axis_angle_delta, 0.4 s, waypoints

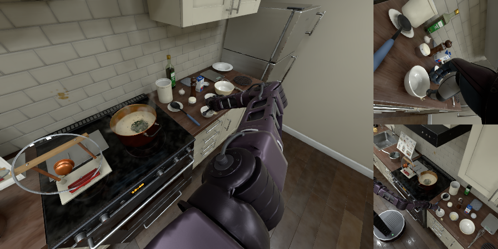R 370 -668 106, 0 -40 -91, 84 -50 22, 27, tips 13 19 104, 18 59 105, 4 59 105, -11 59 102, -23 61 92. Base. Camera 98 -67 651, 41 -53 -74, -79 -61 0

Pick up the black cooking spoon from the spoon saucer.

position: 0.0 0.1 0.1; gripper: 2.8; thumb: 0.0 0.0 0.0; index: 0.0 0.1 0.0; middle: 0.0 0.0 0.0; ring: 0.0 0.0 0.0; little: 0.0 0.0 0.0
base: 0.0 -0.7 0.0
